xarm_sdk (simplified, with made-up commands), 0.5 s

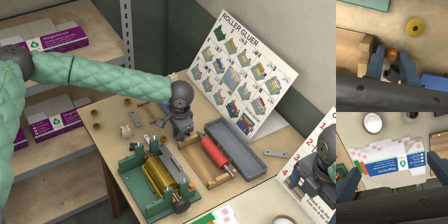R 752 2 303, 0 0 -100, 0 -100 0, 110. L 717 520 16, 0 0 -100, 0 100 0, 25. Base. Camera 226 -247 1103, 35 59 -73, 87 -49 1
right.set_servo_cartesian([751.5, 2.1, 303.2, 179.9, 0.1, 0.0])
right.set_gripper_position(850)
left.set_servo_cartesian([716.6, 519.6, 16.0, 179.9, 0.0, 180.0])
left.set_gripper_position(193)
base.move(0.0, 0.0, 0.0)

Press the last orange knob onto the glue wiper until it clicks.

right.set_servo_cartesian([751.6, 2.2, 303.1, 179.9, 0.1, 0.0])
left.set_servo_cartesian([715.1, 519.1, 31.1, 179.9, 0.0, 180.0])
left.set_gripper_position(0)
